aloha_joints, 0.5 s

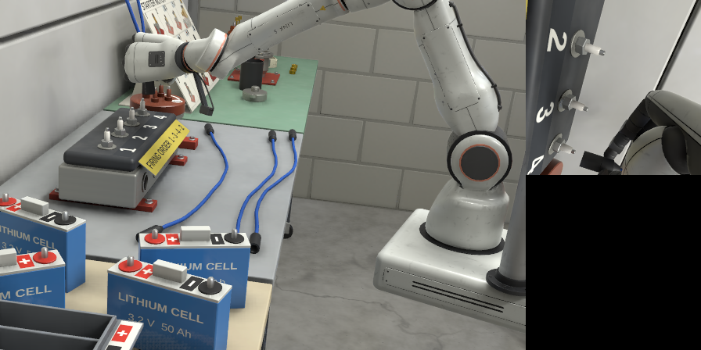R joints -13 22 100 69 -34 -119, 838 14 224, 58 -75 -33, 79 61 1, 8, tips 20 41 177, 23 77 179, 9 64 89, -14 61 80, -31 59 72. Torso joints 530. Base. Camera -115 1384 592, 39 -86 -34, -89 -44 9
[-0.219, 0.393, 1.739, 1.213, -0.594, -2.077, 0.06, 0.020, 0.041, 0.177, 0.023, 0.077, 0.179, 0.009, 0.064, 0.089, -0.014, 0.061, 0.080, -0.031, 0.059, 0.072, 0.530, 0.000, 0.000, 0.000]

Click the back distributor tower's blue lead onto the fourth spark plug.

[-0.188, 0.435, 1.712, 1.129, -0.592, -2.018, 0.00, 0.027, 0.080, 0.162, 0.031, 0.039, 0.160, 0.009, 0.064, 0.089, -0.014, 0.061, 0.079, -0.030, 0.059, 0.073, 0.530, 0.000, 0.000, 0.000]
